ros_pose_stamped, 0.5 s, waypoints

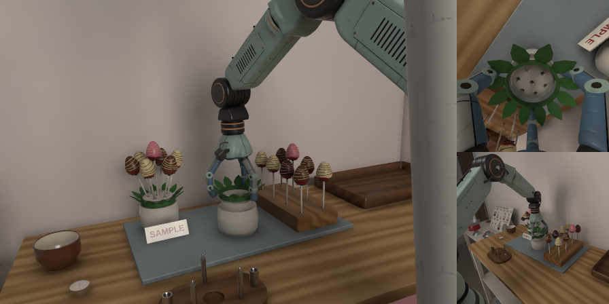R 551 129 123, -1 -1 -100, 95 30 -1, 106, tips 0 -65 147, 52 28 146, -52 28 146. Base. Camera -235 445 415, 91 -35 -22, -37 -93 -5
pose: {position: {x: 0.5509, y: 0.1291, z: 0.1231}, orientation: {x: -0.593, y: -0.805, z: 0.006, w: 0.000}}
gripper: {position: 0.1060}
thumb: {thumb_x: 0.0000, thumb_y: -0.0653, thumb_z: 0.1469}
index: {index_x: 0.0517, index_y: 0.0281, index_z: 0.1464}
middle: {middle_x: -0.0517, middle_y: 0.0281, middle_z: 0.1464}
base: {forward: 0.0000, left: 0.0000, turn_left: 0.000}

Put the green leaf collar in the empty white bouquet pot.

pose: {position: {x: 0.5503, y: 0.1282, z: 0.0986}, orientation: {x: -0.593, y: -0.805, z: 0.011, w: -0.001}}
gripper: {position: 0.0903}
thumb: {thumb_x: 0.0000, thumb_y: -0.0590, thumb_z: 0.1469}
index: {index_x: 0.0467, index_y: 0.0232, index_z: 0.1464}
middle: {middle_x: -0.0467, middle_y: 0.0231, middle_z: 0.1464}
base: {forward: -0.0002, left: -0.0001, turn_left: 0.000}
